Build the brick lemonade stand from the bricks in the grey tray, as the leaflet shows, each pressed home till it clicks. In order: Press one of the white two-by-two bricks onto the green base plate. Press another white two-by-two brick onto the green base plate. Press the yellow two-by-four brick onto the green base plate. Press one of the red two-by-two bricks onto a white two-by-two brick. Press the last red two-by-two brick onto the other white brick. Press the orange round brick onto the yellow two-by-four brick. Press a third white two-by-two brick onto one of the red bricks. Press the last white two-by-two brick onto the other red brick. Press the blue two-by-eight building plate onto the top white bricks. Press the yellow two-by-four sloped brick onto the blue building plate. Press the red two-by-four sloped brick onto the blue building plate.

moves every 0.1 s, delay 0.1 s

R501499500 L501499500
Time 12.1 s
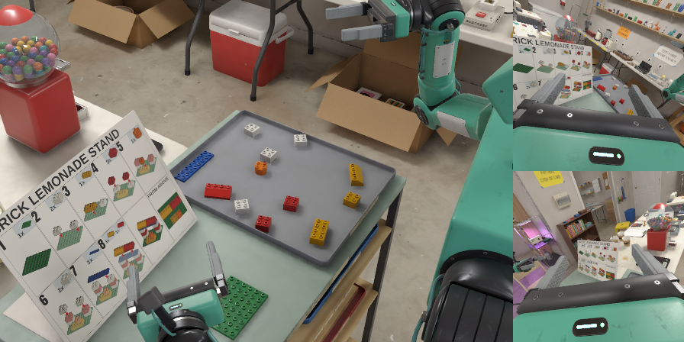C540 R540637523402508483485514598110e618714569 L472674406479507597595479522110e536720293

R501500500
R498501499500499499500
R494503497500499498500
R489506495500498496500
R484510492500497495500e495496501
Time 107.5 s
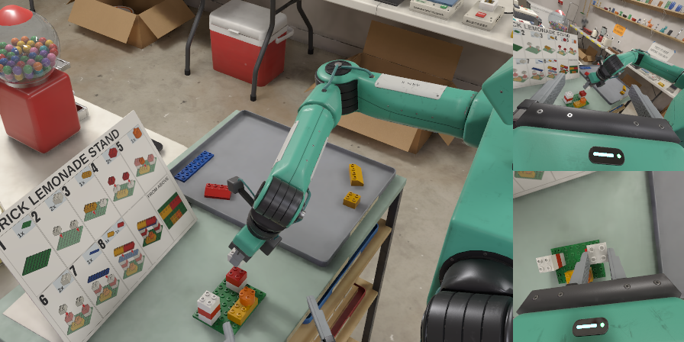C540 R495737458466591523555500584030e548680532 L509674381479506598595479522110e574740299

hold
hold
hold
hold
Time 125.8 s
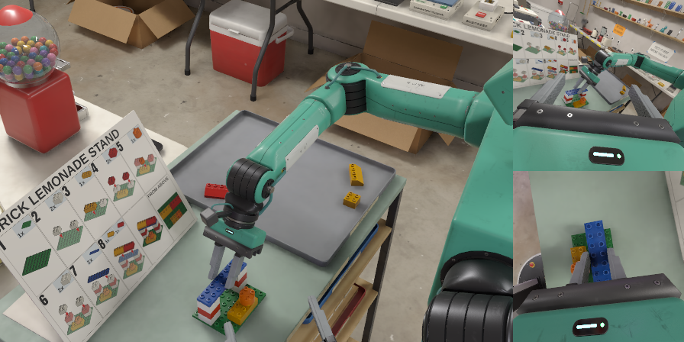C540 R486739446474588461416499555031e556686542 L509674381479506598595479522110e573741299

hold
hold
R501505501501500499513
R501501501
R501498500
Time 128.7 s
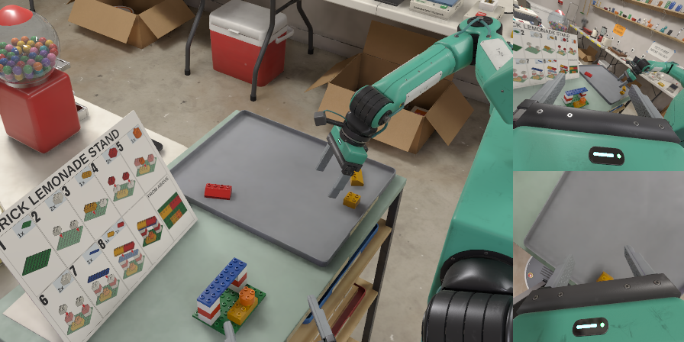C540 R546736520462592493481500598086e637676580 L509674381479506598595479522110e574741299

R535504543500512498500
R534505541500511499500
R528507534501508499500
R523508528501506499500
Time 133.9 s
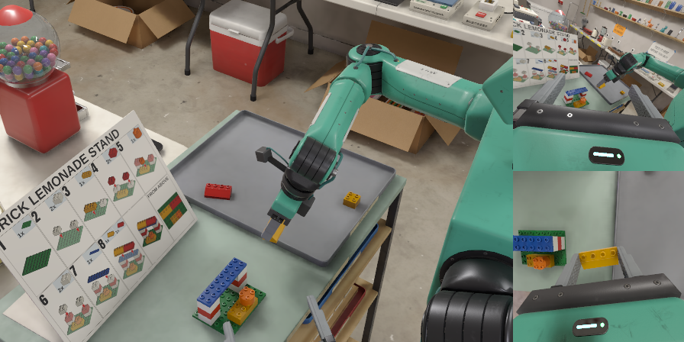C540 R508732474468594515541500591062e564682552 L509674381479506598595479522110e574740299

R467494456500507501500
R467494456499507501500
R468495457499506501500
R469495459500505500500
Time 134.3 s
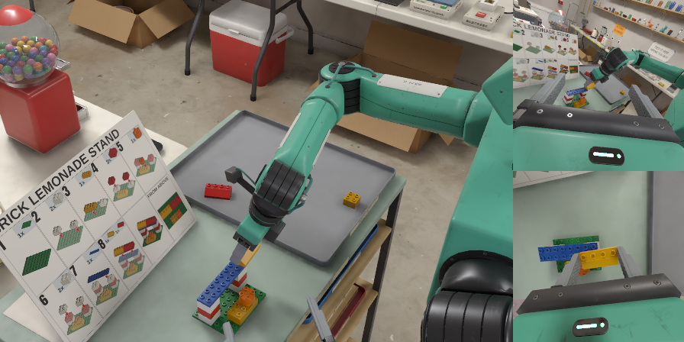C540 R496730458469593517549500587062e552682537 L509674381479506598595479522110e574740299

R472497464500504500500
R477501469499503501500
R483505477499502501500
R489508486
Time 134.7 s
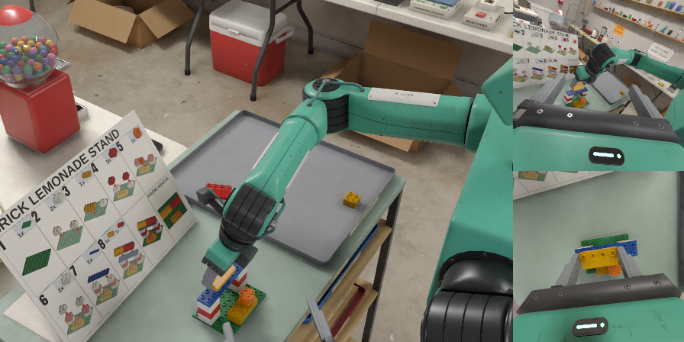C540 R483730443470593519554500584062e541682517 L509674381479506598595479522110e574740299

R495507493500501501500
R499503498
hold
hold
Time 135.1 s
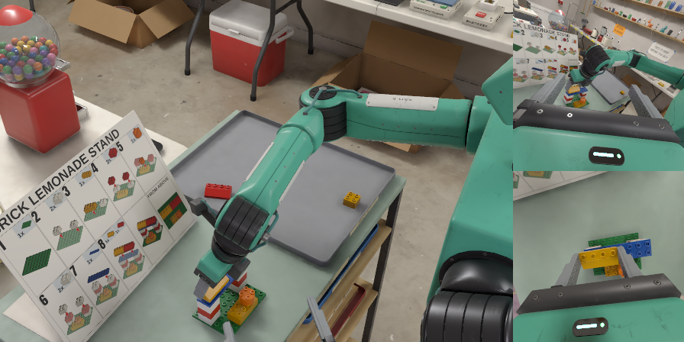C540 R482732441470593520555500584062e540683514 L509674381479506598595479522110e574740299

hold
hold
R501499502
hold
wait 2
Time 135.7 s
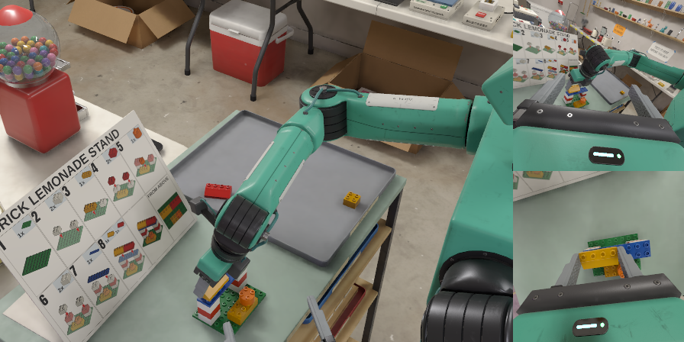C540 R481732441470593520555500584062e540683514 L509674381479506598595479522110e574740299

R502502501
R501504501500500501500
R501505501
R501503500
R501502500
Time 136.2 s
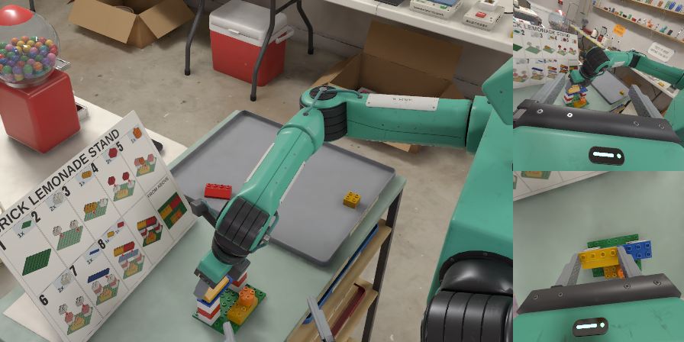C540 R481734442469593520555500584062e540683515 L509674381479506598595479522110e574740299

R501501500
R501502501
hold
hold
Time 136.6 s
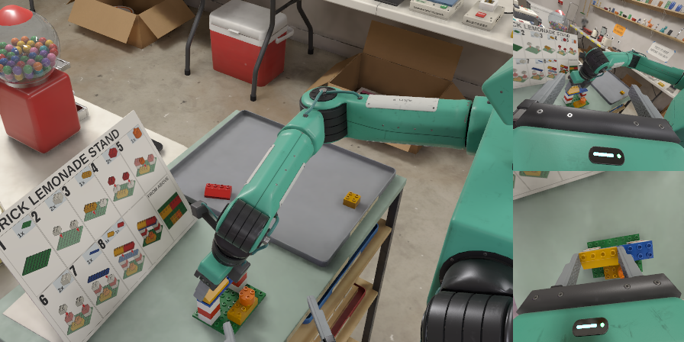C540 R481735442469593520555501584062e540684515 L509674381479506598595479522110e574740299

hold
R501503501
R501506501
R501509501
R501512501
R501514501
R501514501500500499500
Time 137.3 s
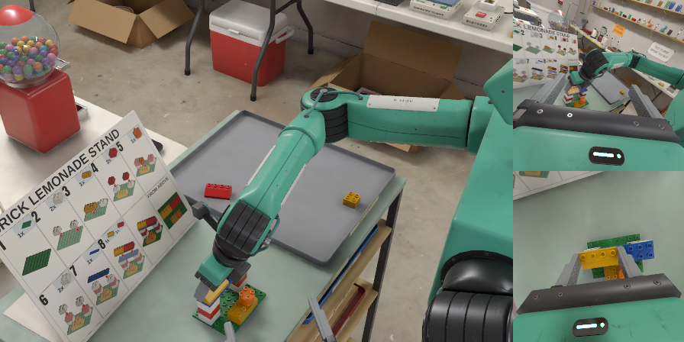C540 R481735442468593520555501584062e540684514 L509674381479506598595479522110e574740299

hold
R501514501
hold
hold
R501507501499500499514
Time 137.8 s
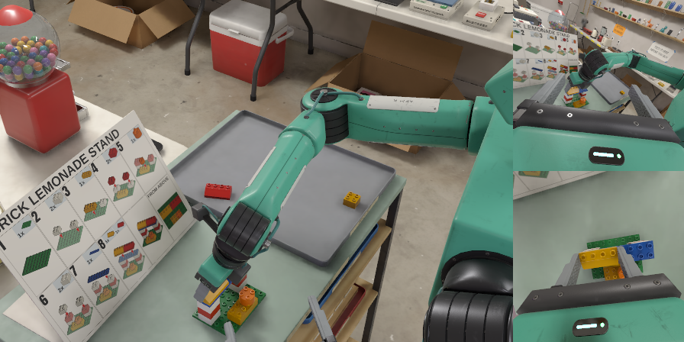C540 R481736442468592521555500584062e540684514 L509674381479506598595479522110e574740299

R501501501
R501498501
hold
hold
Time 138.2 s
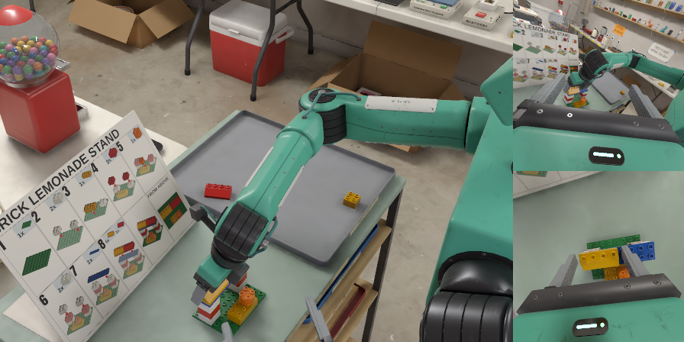C540 R481736442469593520555500584076e540684514 L508674381479506598595479522110e573740299

hold
hold
R501489502
R503479506
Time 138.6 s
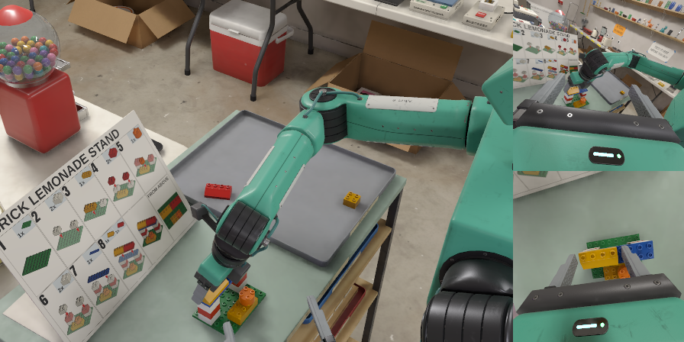C540 R481735442469593520555500584076e540684514 L509674381479506598595479522110e574740299

R506474519500498501500
R509478532500497501495
R511487545500496501500
R513497550501494501497
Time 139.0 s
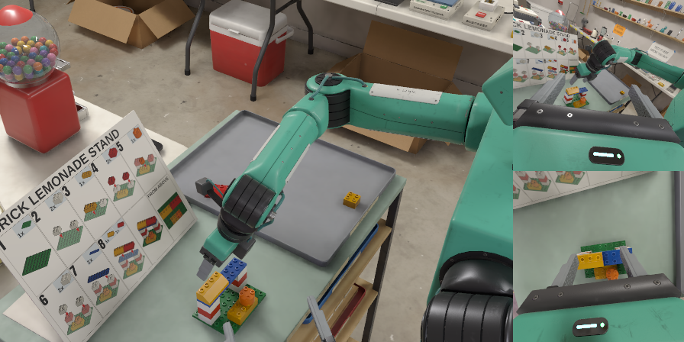C540 R484726451467593519552501585071e543680522 L509674381479506598595479522110e574740299

R513505552501493501500e528498548
R513508552501493501496
R513509552501493501500
R513510553501493501496
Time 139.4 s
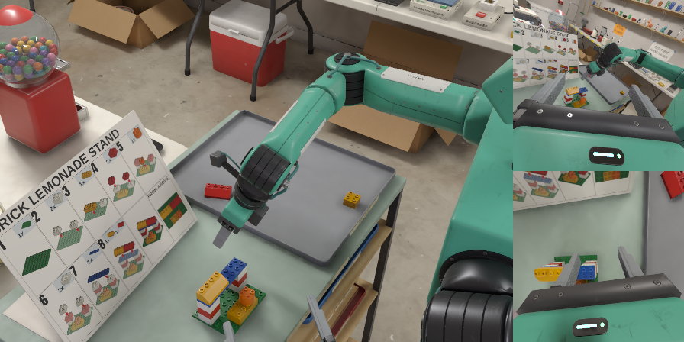C540 R490729475464592517542500591064e558679546 L509674381479506598595479522110e574740299

R512510553501492501500
R511510553500492501497
R507510553500492502500
R502510554501493502497e539499529
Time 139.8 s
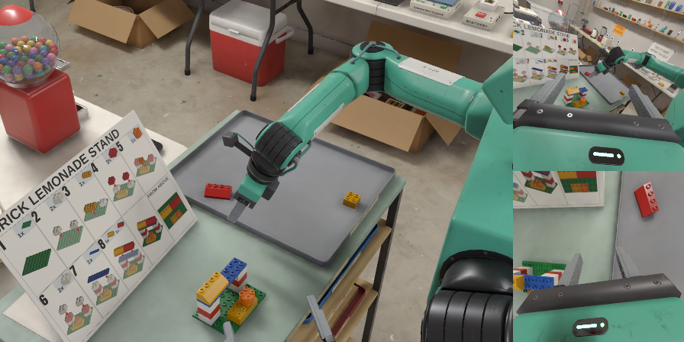C540 R494733494462591513533500594057e571681558 L509674381479506598595479522110e574740299

R494510552501493501500
R485509549500493501500
R477509543500494501500
R472508538500495502500
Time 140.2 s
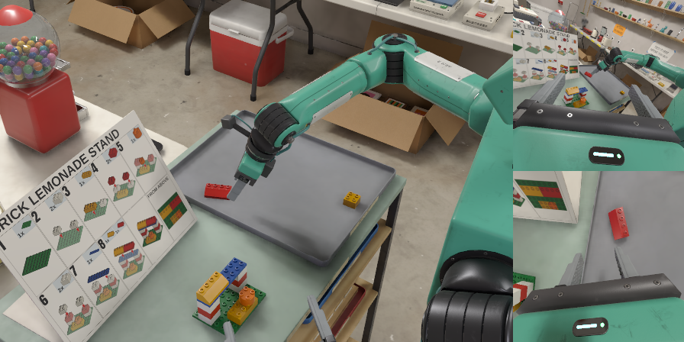C540 R490737515459591509523500597054e585681568 L509674381479506598595479522110e574741299

R474508530500496502500
R479509524500497501500
R486510515
R492510509
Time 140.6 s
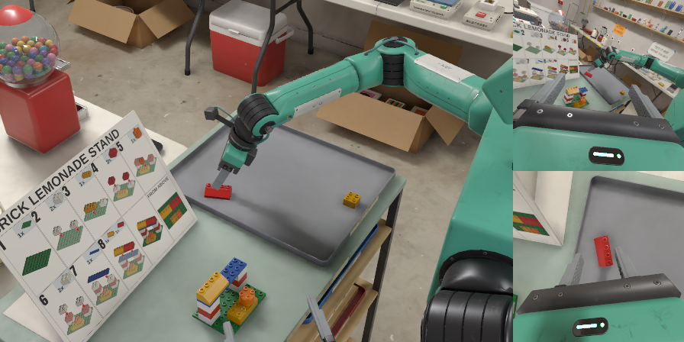C540 R479742528458590507517501598054e585683567 L509674381479506598595479522110e574741299

R498506504
hold
R501499500
hold
hold
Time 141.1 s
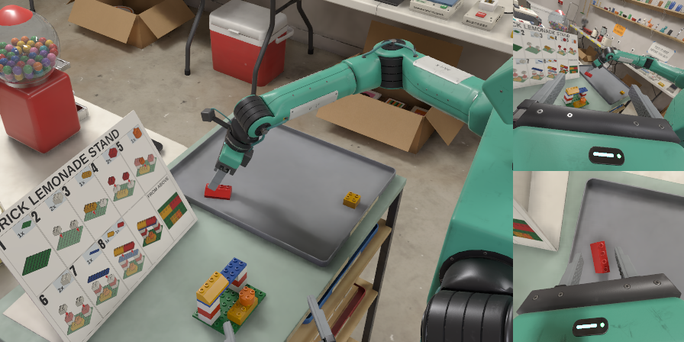C540 R479744529457590507518500598054e585684567 L509674381479506598595479522110e574741299

hold
hold
R501499499
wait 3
R501507500500499500500
R501515500500498500500
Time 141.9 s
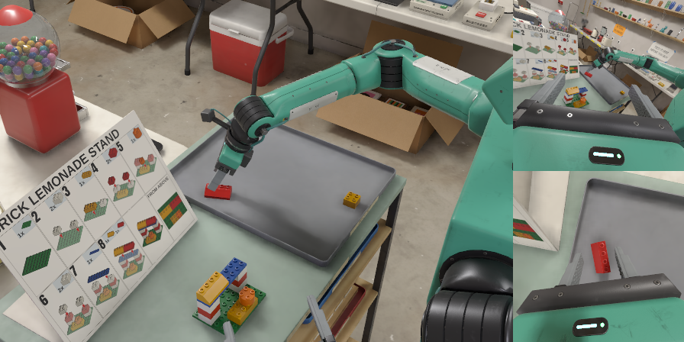C540 R479744529457590507518500598054e585684567 L509674381479506598595479522110e574741299

R501518500500498500500e500505499
R501515500
R501512500
R502509500
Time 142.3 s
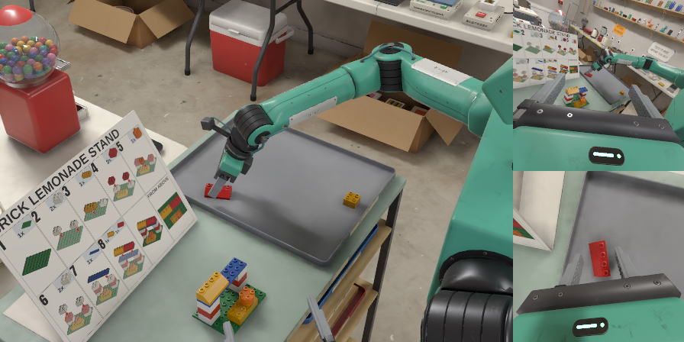C540 R479751529457590506515500599054e585687566 L509674381479506598595479522110e574741299

R501504500
hold
hold
hold
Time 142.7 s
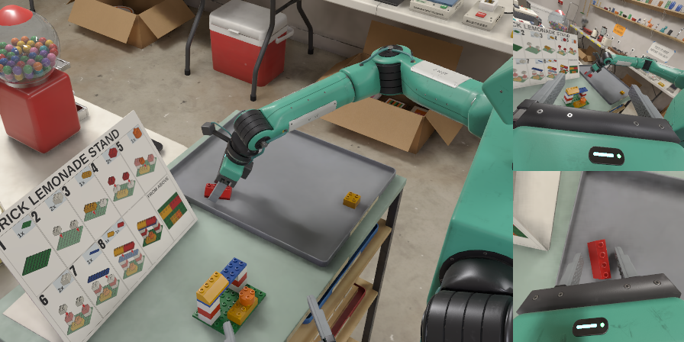C540 R479753529457590506515500599054e585688566 L509674381479506598595479522110e574741299

R501499500500499501460
R501499500500499501460
R501499500500500500460
R501499500500500500490
R502494500500500500490
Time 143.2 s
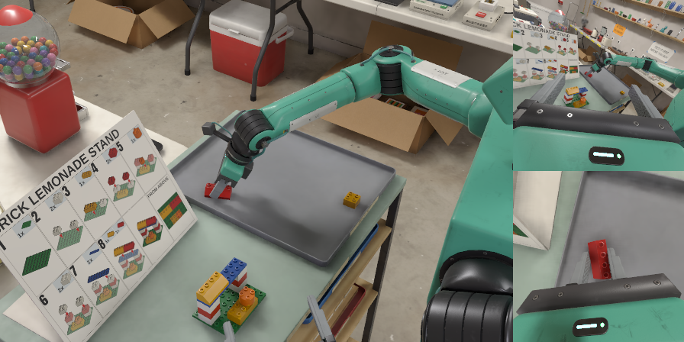C540 R479753529457590506515500599031e585688566 L509674381479506598595479522110e574741299

R503484499500500500490
R506473493500497500500
R513466485500492500500
R521469476501487500500
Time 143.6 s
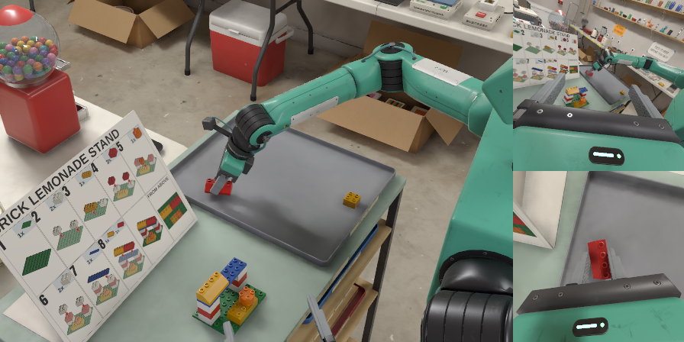C540 R480746527457590505512500599031e587684568 L509674381479506598595479522110e574741299

R527477467500483500500
R526486461500481500500
R520490459500481500500e498493500
R514491457500481500500
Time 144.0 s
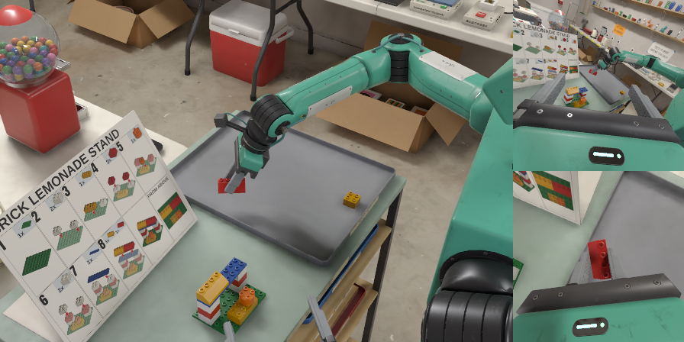C540 R490737513457590495488499599031e589681570 L509674381479506598595479522110e574741299

R509491457500480500500
R506492459499480500500
R504492459499481500500
R502491459500481500500
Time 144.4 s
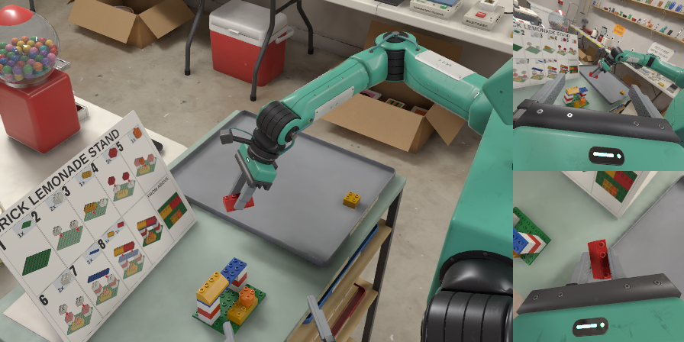C540 R492734495460590483461500592031e583680566 L509674381479506598595479522110e573741299

R501491458500481500500
R500491457500481500500
R499491456499481500500
R499492455499481500500e474498479
